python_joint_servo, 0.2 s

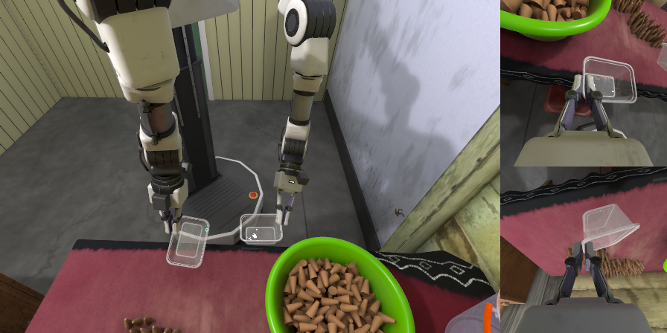R joints 94 7 114 25 33 23, 400 -334 166, 14 -24 -96, 80 60 -3, 4. L joints 69 -20 63 144 -42 19, 542 -82 90, 44 -65 -62, -65 -71 28, 4. Torso joints 794. Camera 764 -406 712, -51 46 -72, 68 74 -1
right.servo_j([1.640, 0.121, 1.995, 0.433, 0.574, 0.408])
right.gripper.move(0.004)
left.servo_j([1.202, -0.351, 1.096, 2.513, -0.734, 0.324])
left.gripper.move(0.004)
torso.move(0.794)

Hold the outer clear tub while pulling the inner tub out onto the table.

right.servo_j([1.520, 0.158, 2.021, 0.338, 0.887, 0.494])
right.gripper.move(0.000)
left.gripper.move(0.000)
